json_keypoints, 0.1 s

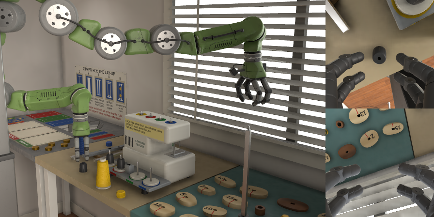R 641 -529 332, 10 0 -99, 34 94 4, 54, tips 18 -35 135, 18 35 134, -18 34 134, -18 -35 135. L 282 38 70, 0 0 -100, -50 -86 0, 49, tips 18 33 147, 18 -33 146, -18 -33 147, -18 33 147. Base. Camera -504 -1278 606, 67 71 -22, 73 -69 1
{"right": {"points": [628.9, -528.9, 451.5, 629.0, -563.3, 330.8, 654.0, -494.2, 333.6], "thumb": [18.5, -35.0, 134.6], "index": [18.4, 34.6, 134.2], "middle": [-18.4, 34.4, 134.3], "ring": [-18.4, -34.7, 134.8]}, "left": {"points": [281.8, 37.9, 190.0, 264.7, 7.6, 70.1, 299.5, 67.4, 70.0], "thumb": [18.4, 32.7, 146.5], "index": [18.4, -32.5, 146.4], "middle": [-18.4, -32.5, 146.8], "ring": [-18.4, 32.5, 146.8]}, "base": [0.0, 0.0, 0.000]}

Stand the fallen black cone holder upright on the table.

{"right": {"points": [629.0, -528.9, 451.6, 629.1, -563.3, 330.9, 654.1, -494.1, 333.7], "index": [18.4, 35.1, 134.9], "middle": [-18.4, 34.1, 134.2], "ring": [-18.4, -34.4, 134.8]}, "left": {"points": [284.3, 38.0, 178.5, 272.0, 16.2, 58.5, 297.1, 59.3, 58.4], "thumb": [18.4, 24.9, 146.0], "index": [18.4, -23.4, 146.4], "middle": [-18.4, -23.0, 146.8], "ring": [-18.4, 23.0, 146.8]}, "base": [-0.1, 0.0, 0.000]}
